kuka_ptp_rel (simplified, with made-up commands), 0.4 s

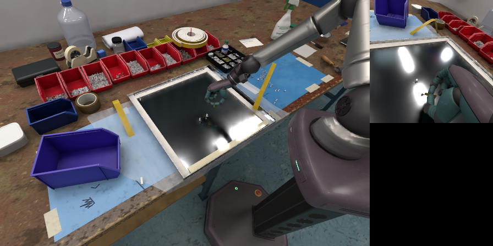R joints 93 69 41 104 11 20 -75, 383 -260 60, 1 38 -93, 100 -3 0, 0, tips 18 35 106, 20 49 107, 6 44 68, -10 41 60, -22 40 55. Torso joints 878. Camera 431 361 680, 7 -62 -78, -98 -19 6

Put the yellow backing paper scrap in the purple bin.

PTP_REL {A1 1.71, A2 3.40, A3 5.64, A4 -0.93, A5 -10.31, A6 2.35, A7 11.98}
GRIP(0.4)
SET_torso({t1 1.2})
